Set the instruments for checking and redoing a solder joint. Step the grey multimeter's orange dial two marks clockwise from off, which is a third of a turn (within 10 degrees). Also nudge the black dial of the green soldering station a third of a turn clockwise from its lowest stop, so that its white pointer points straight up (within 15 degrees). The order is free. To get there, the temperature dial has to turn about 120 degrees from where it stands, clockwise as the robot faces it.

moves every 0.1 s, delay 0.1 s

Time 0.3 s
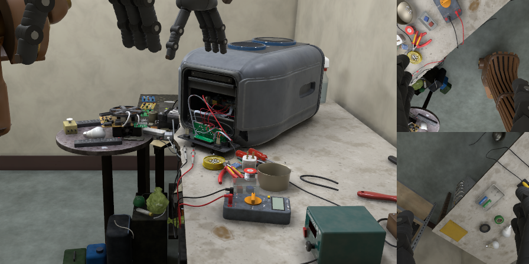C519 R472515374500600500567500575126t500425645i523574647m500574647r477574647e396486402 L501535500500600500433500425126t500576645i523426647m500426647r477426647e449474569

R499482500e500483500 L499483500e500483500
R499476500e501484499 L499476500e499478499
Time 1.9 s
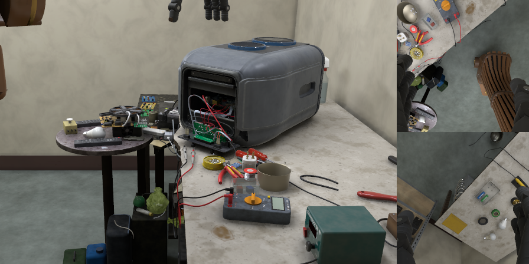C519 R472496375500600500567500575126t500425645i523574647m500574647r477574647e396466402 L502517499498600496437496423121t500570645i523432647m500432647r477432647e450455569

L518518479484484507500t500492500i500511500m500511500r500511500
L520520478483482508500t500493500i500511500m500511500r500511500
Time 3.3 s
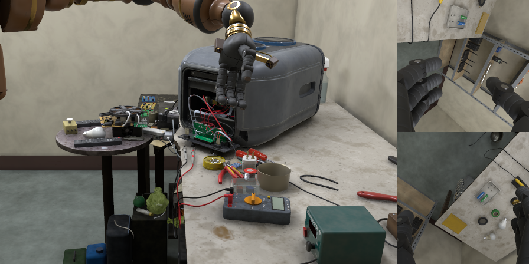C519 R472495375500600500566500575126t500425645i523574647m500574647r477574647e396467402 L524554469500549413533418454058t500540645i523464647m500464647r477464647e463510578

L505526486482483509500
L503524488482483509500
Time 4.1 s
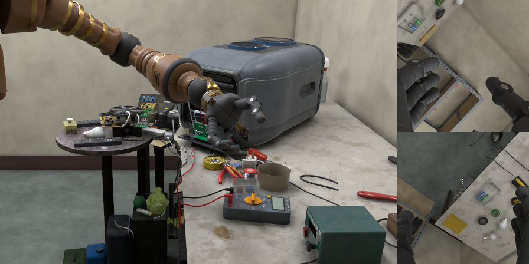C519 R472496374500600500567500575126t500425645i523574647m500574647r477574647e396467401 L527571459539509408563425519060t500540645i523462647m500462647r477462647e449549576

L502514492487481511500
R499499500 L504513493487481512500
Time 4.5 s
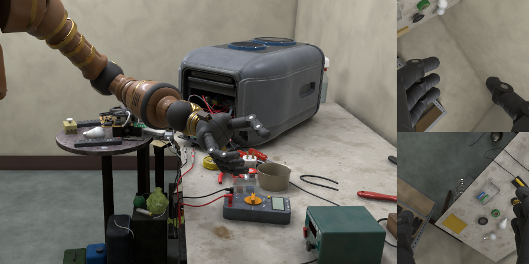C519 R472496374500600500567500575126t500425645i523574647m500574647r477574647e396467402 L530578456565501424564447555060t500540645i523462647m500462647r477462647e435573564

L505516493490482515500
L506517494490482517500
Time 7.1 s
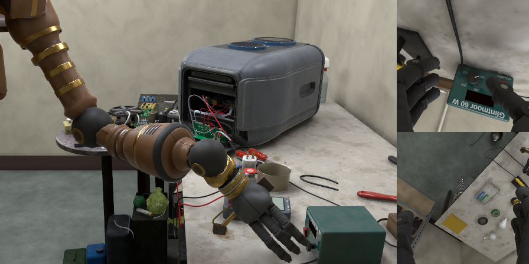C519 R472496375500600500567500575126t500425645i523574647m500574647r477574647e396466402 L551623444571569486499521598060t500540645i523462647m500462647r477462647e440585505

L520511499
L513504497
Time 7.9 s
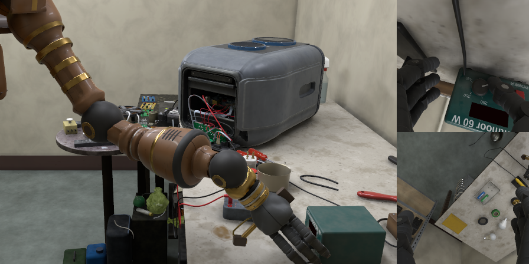C519 R472496374500600500567500575126t500425645i523574647m500574647r477574647e396466402 L560626442571569486498521598061t500541645i523462647m500462647r477462647e448579499

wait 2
L500498500t500497500
L500496500
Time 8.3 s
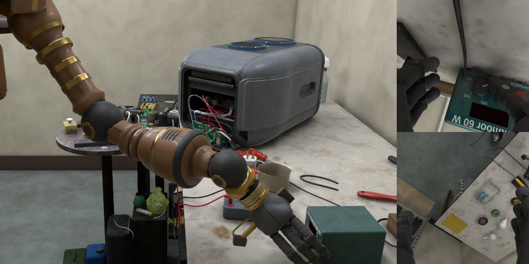C519 R472496374500600500567500575126t500425645i523574647m500574647r477574647e396466402 L560626442571569486498521598062t500542645i523462647m500462647r477462647e448579499

L500495500t500496500
L500494501
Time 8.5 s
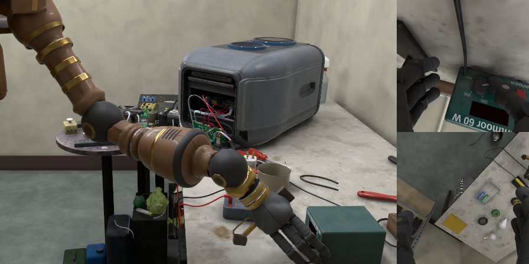C519 R472496374500600500567500575126t500425645i523574647m500574647r477574647e396466402 L560626442571569486498521598062t500542645i523462647m500462647r477462647e448579499

L499494500
L500494499t500494499
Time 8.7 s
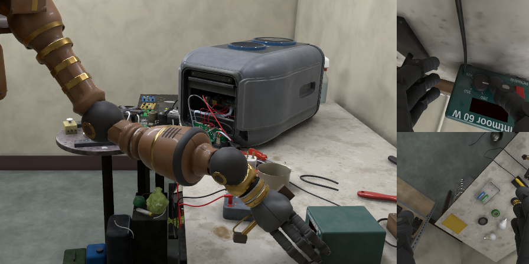C519 R472496375500600500567500575126t500425645i523574647m500574647r477574647e396466402 L560624443571569486498521598062t500542645i523462647m500462647r477462647e448580499

L500495499
L500494498
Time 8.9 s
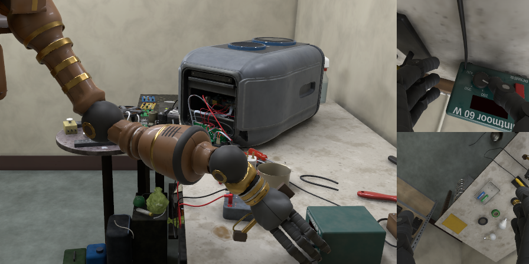C519 R472496375500600500567500575126t500425645i523574647m500574647r477574647e396466402 L560624443571569486498521598062t500542645i523462647m500462647r477462647e448579499

L500495497t500494500
L500496497t500494500
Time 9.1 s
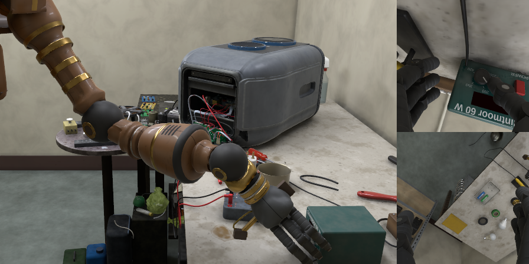C519 R472496375500600500567500575126t500425645i523574647m500574647r477574647e396466402 L560622442572568486498521598061t500541645i523462647m500462647r477462647e448579499

L500497497t500493500
hold
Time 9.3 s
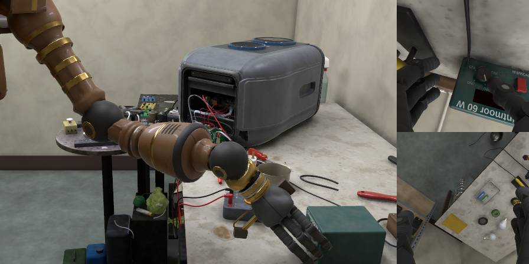C519 R472496375500600500567500575126t500425645i523574647m500574647r477574647e396466402 L560621442572568486498521598060t500540645i523462647m500462647r477462647e448579499

hold
hold
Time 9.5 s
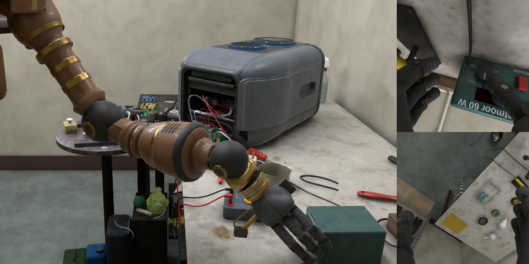C519 R472496375500600500567500575126t500425645i523574647m500574647r477574647e396466402 L560621442572568487498521598060t500540645i523462647m500462647r477462647e448579499

hold
hold
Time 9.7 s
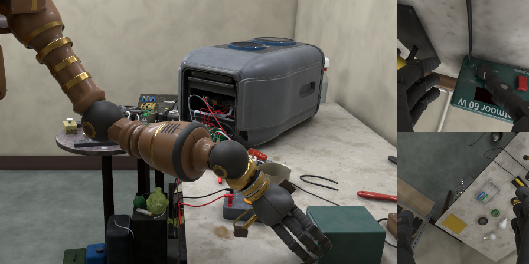C519 R472496375500600500567500575126t500425645i523574647m500574647r477574647e396466402 L560621442572568487498521598059t500539645i523462647m500462647r477462647e448579499

hold
L499500500t500498500i500508500m500508500r500508500
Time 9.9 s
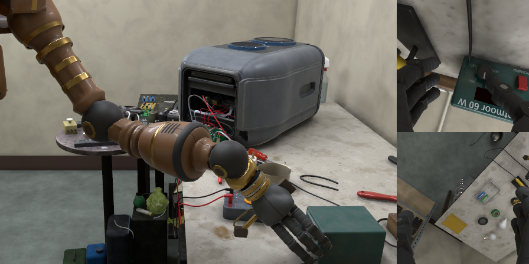C519 R472496375500600500567500575126t500425645i523574647m500574647r477574647e396466402 L560621442572568487498521598059t500539645i523462647m500462647r477462647e448579499

L498499502t500499500i500512500m500512500r500512500
L496498504i500512500m500512500r500512500
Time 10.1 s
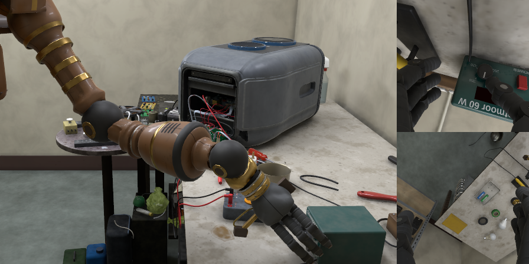C519 R472496374500600500566500575126t500425645i523574647m500574647r477574647e396466402 L560621442572568486498521598053t500539645i523468647m500468647r477468647e448579500

L492496506t500499500i500504500m500504500r500504500
L487495506t500488498i500503499m500503499r500503499
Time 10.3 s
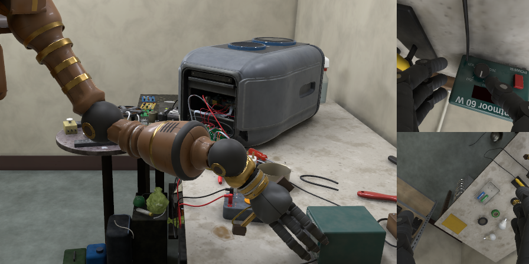C519 R472496375500600500566500575126t500425645i523574647m500574647r477574647e396466402 L559620443572569486498521598048t500539645i523473647m500473647r477473647e447580500

L483495504500499500500t500476494i500508497m500508497r500508497
L483496505501495504500t500466488i500515495m500515495r500515495
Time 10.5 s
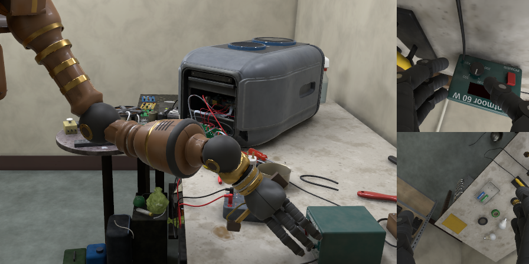C519 R472496375500600500567500575126t500425645i523574647m500574647r477574647e396466402 L555619445572569487498521598036t500529643i523476646m500476646r477476646e444583504

L484495508501491508500t500469488i500517495m500517495r500517495
L482494512501488511500t500504504i500498502m500498502r500498502
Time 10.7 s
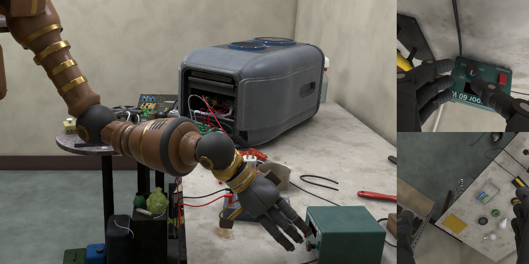C519 R472496374500600500567500575126t500425645i523574647m500574647r477574647e396466402 L551618446568573492491520598005t500509636i523486642m500486642r477486642e443583503

L480494515501486512500t500506506i500497503m500497503r500497503
R500499502 L481492517501486512500t500516508i500492504m500492504r500492504
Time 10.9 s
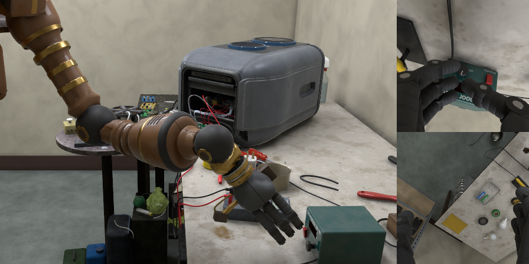C519 R472496374500600500567500575126t500425645i523574647m500574647r477574647e396466402 L548617449564577497482519597008t500511639i523485644m500485644r477485644e443583503

L483491518501485513500
L486490519500485512500i500497501m500497501r500497501
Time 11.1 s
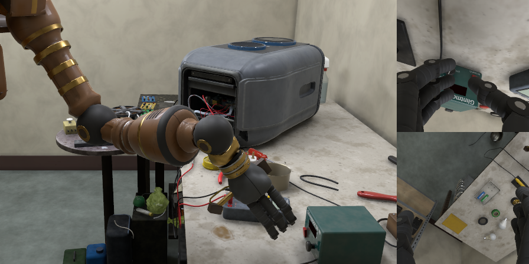C519 R472496375500600500567500575126t500425645i523574647m500574647r477574647e396466402 L543615454554584506467515593021t500519644i523481646m500481646r477480646e445582503

L489490520498485511500
L493489521497484511500
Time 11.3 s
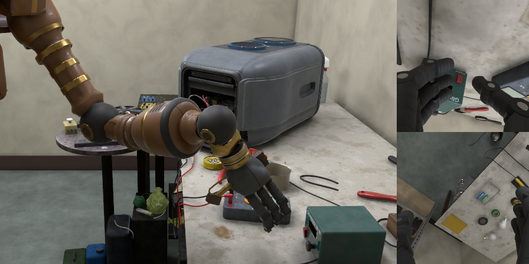C519 R472496374500600500567500575126t500425645i523574647m500574647r477574647e396466402 L541614457549587510459513590024t500522644i523480647m500480647r477480647e446581503

L496489522497484511500
L499490523496484510500
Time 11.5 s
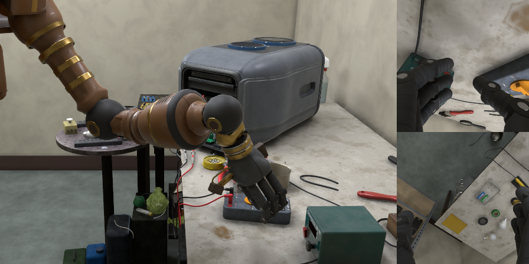C519 R472496375500600500567500575126t500425645i523574647m500574647r477574647e396466402 L539611463538592513444511582025t500522644i523479647m500479647r477479647e451579506

L503490524495484508500
L505491526494484508500
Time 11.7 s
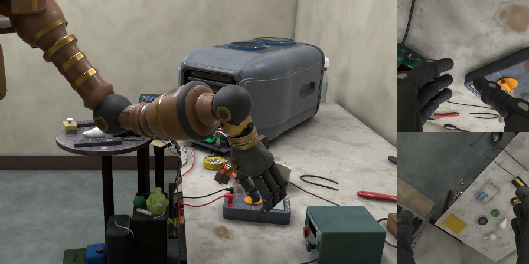C519 R472496375500600500567500575126t500425645i523574647m500574647r477574647e396466402 L539609468530594514434510575025t500522644i523479647m500479647r477479647e455576509

L505491526494484508500
L506492527494484507500
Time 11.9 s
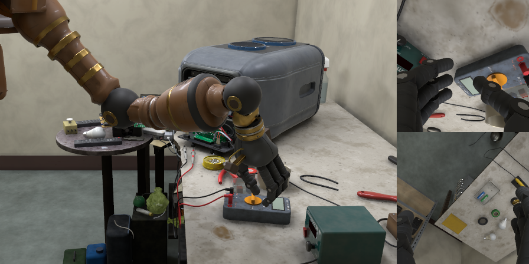C519 R472496375500600500567500575126t500425645i523574647m500574647r477574647e396466402 L540607474523596513425509566025t500522644i523479647m500479647r477479647e459573514

L506494526493484506500
L504496526493484506500
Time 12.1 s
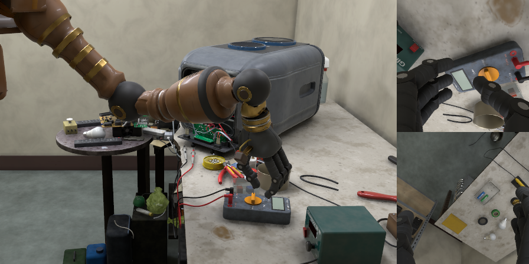C519 R472496375500600500567500575126t500425645i523574647m500574647r477574647e396466402 L542606480517598511417508555025t500522644i523479647m500479647r477479647e462570519

L502498526493484506500
L501500525494483506500
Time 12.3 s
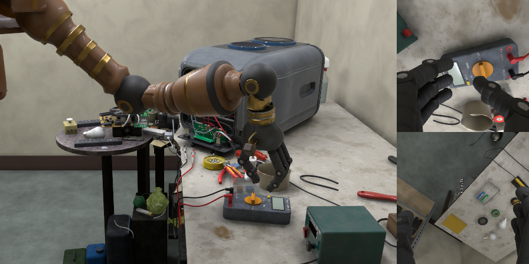C519 R472496375500600500567500575126t500425645i523574647m500574647r477574647e396466402 L542606484512599508412507547025t500522644i523479647m500479647r477479647e463568521

L500501524494484506500
L498502521495486505500
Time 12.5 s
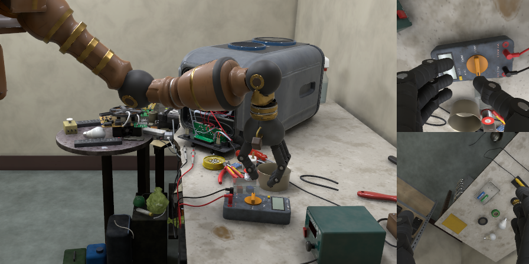C519 R472496375500600500567500575126t500425645i523574647m500574647r477574647e396466402 L542606489507600505406505535025t500522644i523479647m500479647r477479647e465566526

L498502517496488504500
L498502513497490503500
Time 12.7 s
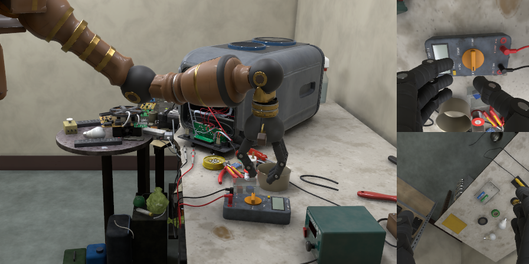C519 R472496374500600500567500575126t500425645i523574647m500574647r477574647e396466402 L542607494502600501403502523025t500522644i523479647m500479647r477479647e466563532

R499499500 L498501509498493502500
L498499505
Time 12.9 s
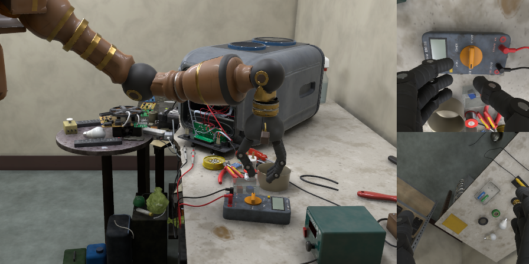C519 R472496374500600500567500575126t500425645i523574647m500574647r477574647e396466402 L542607496501600500402501518025t500522644i523479647m500479647r477479647e466563534

R500500500 L499499502500499501500
L500500501
